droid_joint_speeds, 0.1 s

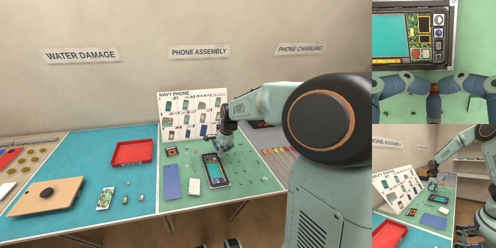R joints 6 12 106 1 50 25, 435 -47 49, 1 0 -100, 85 -52 1, 11, tips 0 -13 132, 12 7 132, -12 6 132. Torso joints 169. Base. Camera 64 196 576, 76 -12 -64, -16 -99 0

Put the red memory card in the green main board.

[-0.15, 0.04, 0.29, -0.03, -0.32, 0.14, 1.00, 0.000, 0.000, 0.000, 0.000, 0.000, 0.000, 0.000, 0.000, 0.000, 0.000, 0.000, 0.000, 0.00]
